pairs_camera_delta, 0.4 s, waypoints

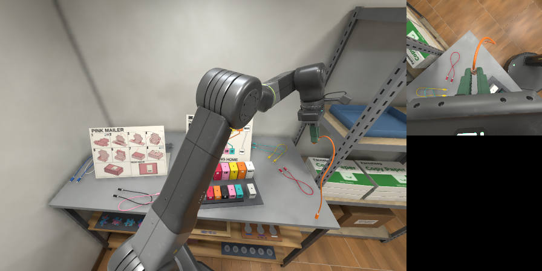R 415 9 587, 32 87 37, -65 49 -58, 10. Base. Head -38 39. Camera 791, 0 -78 -62

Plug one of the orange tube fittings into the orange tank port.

position x=+0 y=+4 z=-2 rotation rx=-0.9 ry=+0.2 rz=+0.4 grip=-10 | base forward=+0 left=+0 turn_left=+0.0
